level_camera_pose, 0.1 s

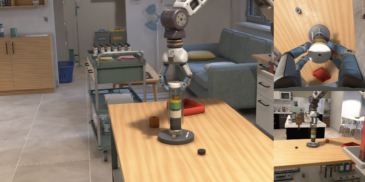R 131 366 1604, 0 100 0, -97 0 24, 41, tips 19 -29 146, 18 28 146, -18 27 146, -18 -28 146. Camera 572, -1 23 97, 100 3 0
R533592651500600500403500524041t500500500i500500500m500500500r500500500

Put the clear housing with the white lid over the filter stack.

R533592651500600500403500524026t500517495i501475491m501476492r501526491
